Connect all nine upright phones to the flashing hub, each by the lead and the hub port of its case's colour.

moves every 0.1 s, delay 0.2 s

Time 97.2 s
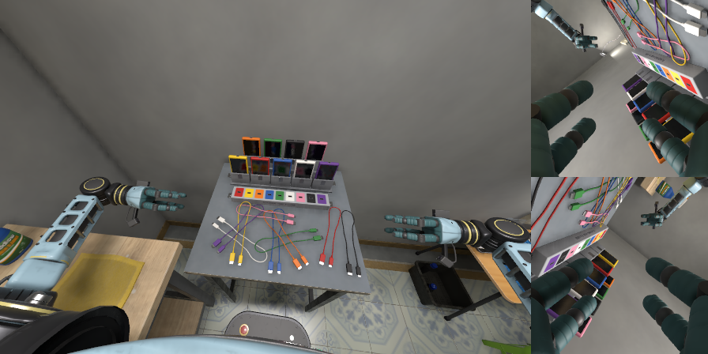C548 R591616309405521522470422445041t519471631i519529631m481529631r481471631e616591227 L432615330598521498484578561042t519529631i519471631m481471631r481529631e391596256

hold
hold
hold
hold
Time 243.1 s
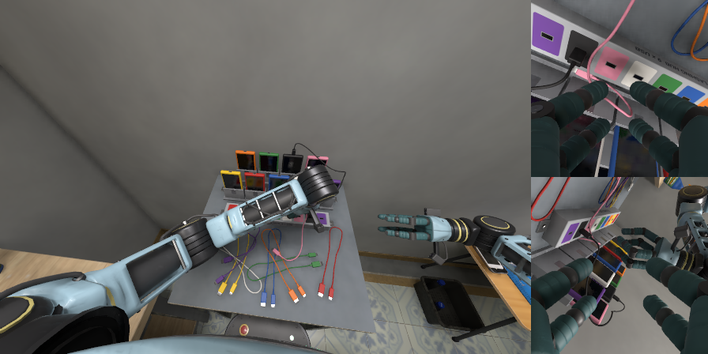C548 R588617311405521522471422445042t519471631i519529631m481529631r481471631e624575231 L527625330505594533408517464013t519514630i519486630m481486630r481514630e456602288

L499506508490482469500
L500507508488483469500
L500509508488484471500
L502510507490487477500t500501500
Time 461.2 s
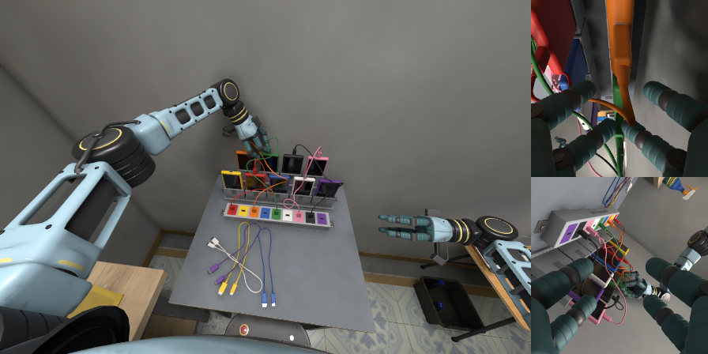C548 R588617310404521521471422445041t519471631i519529631m481529631r481471631e615593228 L498602375549587496512498599037t519527631i519473631m481491630r481509630e433555312

hold
hold
Lm500491500r500509500
Lm500488499r500512499
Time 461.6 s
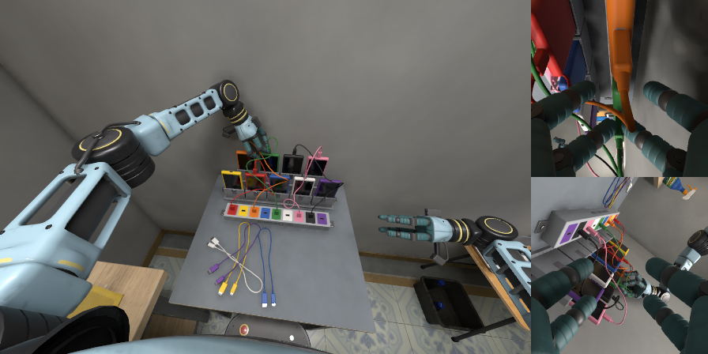C548 R588617311404521521471422445041t519471631i519529631m481529631r481471631e615593228 L498602375549587496512498599037t519527631i519473631m481491630r481509630e433555312

Lm500489498r500511498
Lm500493500r500508500
Lm500500501r500500501
Lm500503502r500496502
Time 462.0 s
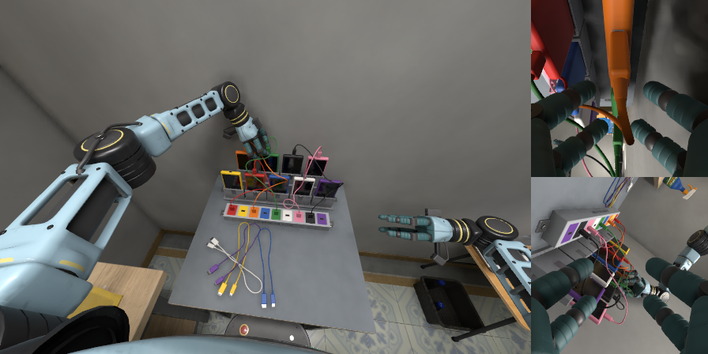C548 R588617310404521521471422445041t519471631i519529631m481529631r481471631e615592227 L498603375548587495512499599037t519527631i519473631m481481629r481520629e433555311

Lm500504502
hold
hold
Lm500501500
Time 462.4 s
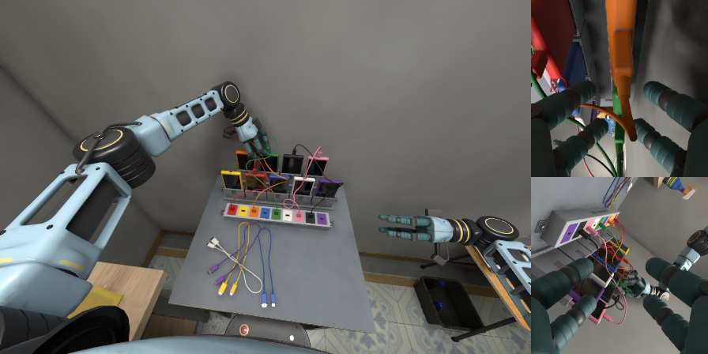C548 R588617310404521521471422445041t519471631i519529631m481529631r481471631e615592227 L498603375548587495512499599037t519527631i519473631m481483631r481516631e433555311

Lr500499500
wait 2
L497497499
L496494498500500499500
L497490498
L499489498
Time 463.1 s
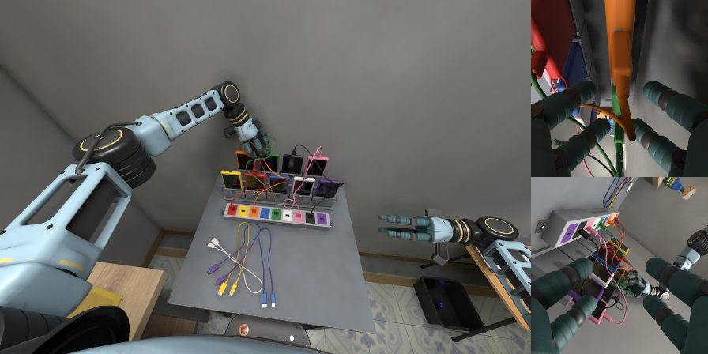C548 R588617310404521521471422445041t519471631i519529631m481529631r481471631e615592227 L498603375548587495512499599037t519527631i519473631m481484631r481515631e432555311

L500488498499499500500
L501489498
hold
L500496499499500500500
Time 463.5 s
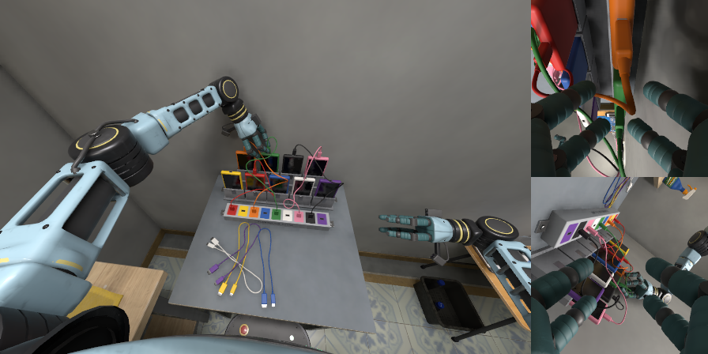C548 R588617310404521521471422445041t519471631i519529631m481529631r481471631e615592227 L498599375549587495511499599037t519527631i519473631m481484631r481515631e432553311

hold
hold
hold
hold
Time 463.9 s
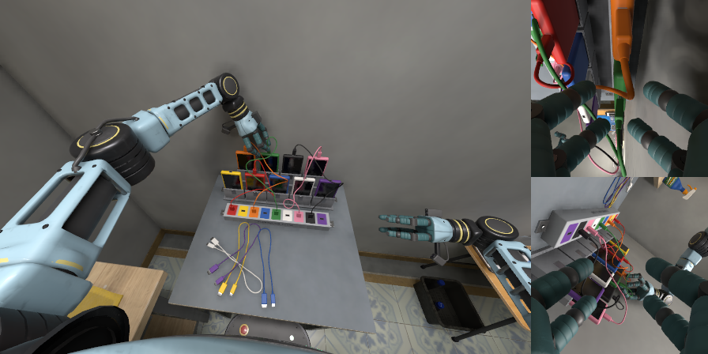C548 R588617310404521521471422445041t519471631i519529631m481529631r481471631e615592227 L498598375549587494512500599037t519527631i519473631m481484631r481515631e433553311

L497499498
L495499498501500499500
hold
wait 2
L499499499
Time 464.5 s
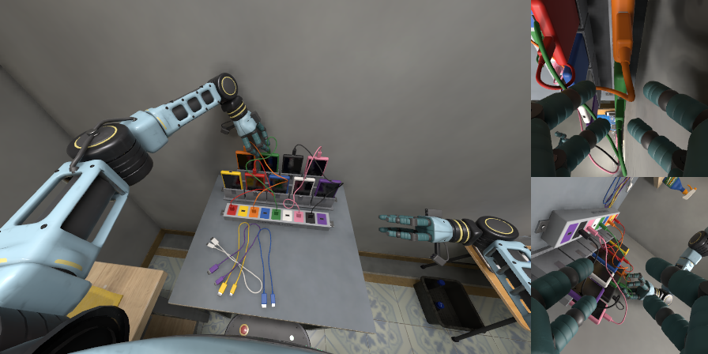C548 R588617310404521521471422445041t519471631i519529631m481529631r481471631e615592227 L497598375549587495511499599037t519527631i519473631m481484631r481515631e432553311

hold
hold
Lm500518493r500483493
hold
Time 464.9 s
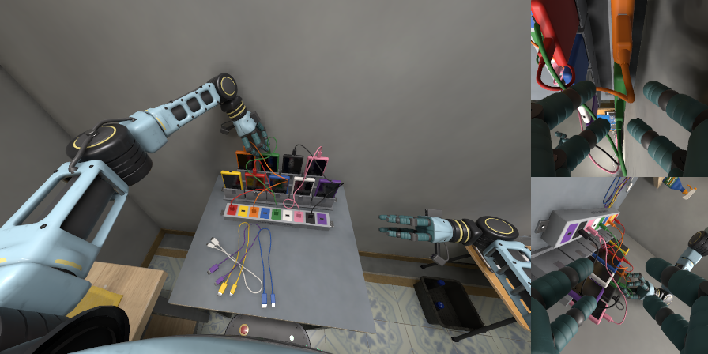C548 R588617310404521521471422445041t519471631i519529631m481529631r481471631e615592227 L497598375549587495512499599037t519527631i519473631m481484631r481515631e432553311

Lm500515494
Lm500515493r500485493
Lm500519489r500481490
hold
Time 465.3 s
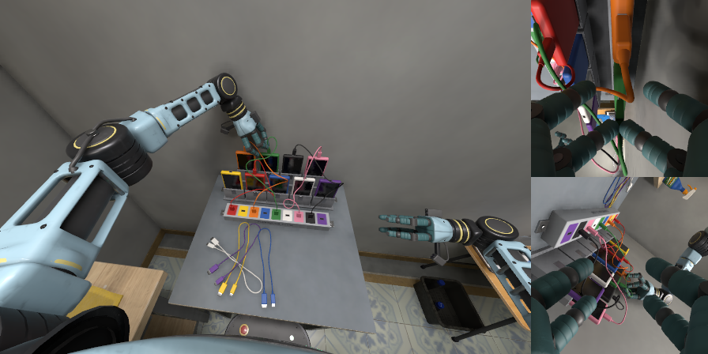C548 R588617310404521521471422445041t519471631i519529631m481529631r481471631e615592227 L497598375549587495512499599037t519527631i519473631m481492629r481508628e432553311

hold
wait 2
L500500499
L502500499499500500500
L504501500
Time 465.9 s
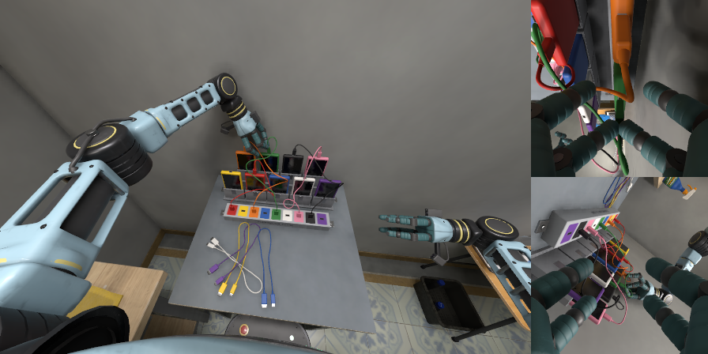C548 R588617310404521521471422445041t519471631i519529631m481529631r481471631e615592227 L497598375549587495512499599037t519527631i519473631m481493628r481507628e432553311

L504502500
L502504500
L501506499
L500507499
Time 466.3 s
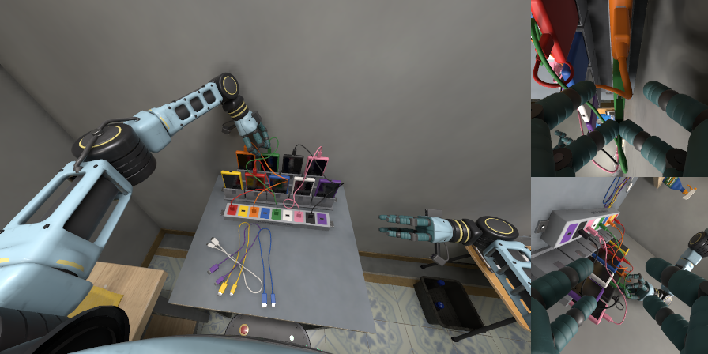C548 R588617310404521521471422445041t519471631i519529631m481529631r481471631e615593228 L499598375549587494512500599037t519527631i519473631m481493628r481507628e434553312

L500508499
L500510499
L501512499
L501513499
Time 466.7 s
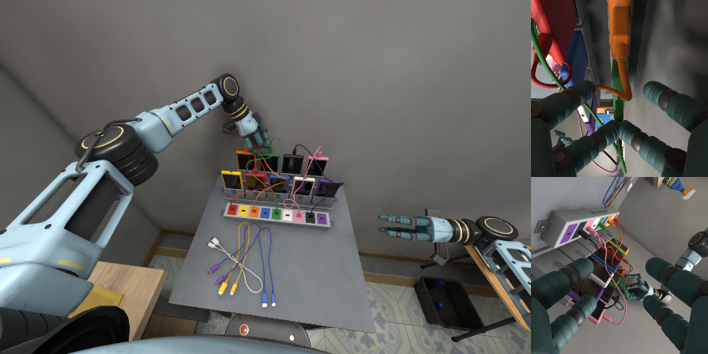C548 R588617311404521521471422445041t519471631i519529631m481529631r481471631e615593228 L499599376550586494511500599037t519527631i519473631m481495627r481504627e435554312

hold
hold
hold
L500505499500500501500m500500499r500501500
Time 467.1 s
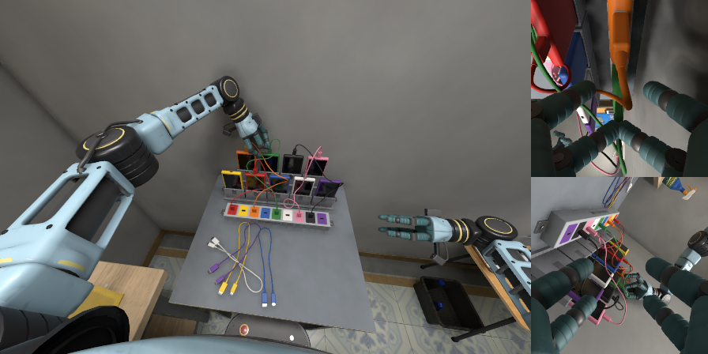C548 R589617311405521521471422445041t519471631i519529631m481529631r481471631e615593229 L499600376551586494511500599037t519527631i519473631m481495627r481504627e435554312

L498501498500500500500t500503500i500497500m500468504r500533504
L498500498m500463504r500538504
L498499498m500461503r500541503
Lm500489501r500512501
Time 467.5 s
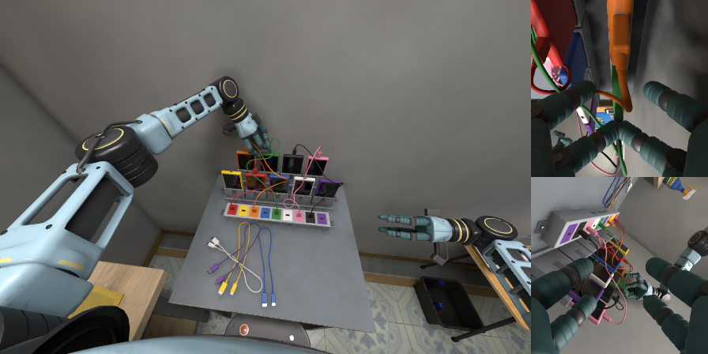C548 R588617311404521521471422445041t519471631i519529631m481529631r481471631e615593228 L499600375551586494511500599040t519528631i519472631m481485629r481515629e433555312

L497494499m500504500r500501500
L492485501m500510501r500496500e500490501
L487474500m500507500r500495500e494486499
L480461494499498498500m500504500r500496500e481482497
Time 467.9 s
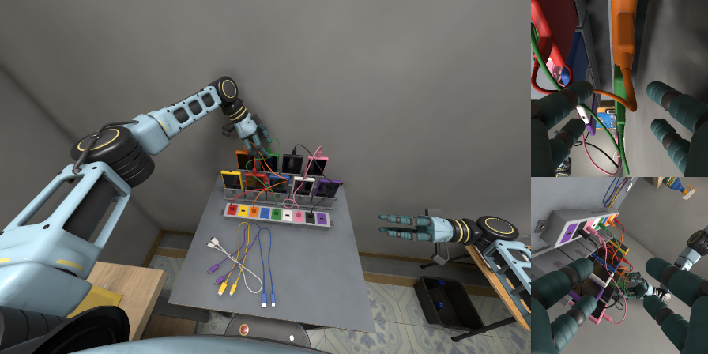C548 R588617310404521521471422445041t519471631i519529631m481529631r481471631e615593228 L498599375551586494511500599043t519530631i519470631m481465631r481535631e432554311

L474456485497494495500r500497500
L466469471492488489500
L458489459487483483500
L452508452485481481500
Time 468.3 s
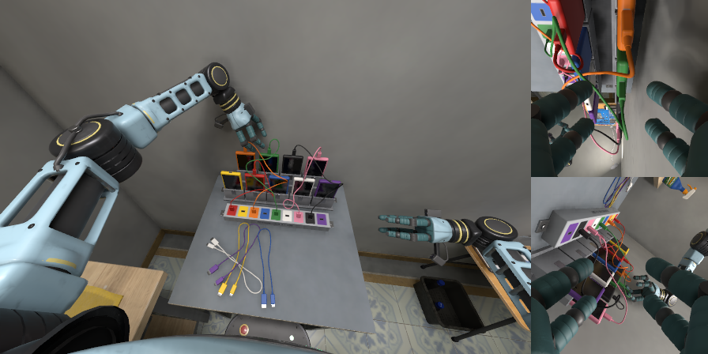C548 R588618310404521521471422445041t519471631i519529631m481529631r481471631e614593227 L492588373553584495507501600043t519530631i519470631m481470631r481531631e421550308

L448518451484482481500e425522449
L447523453484484483500e437516447
L447526455484486484500
L447528457484487485500
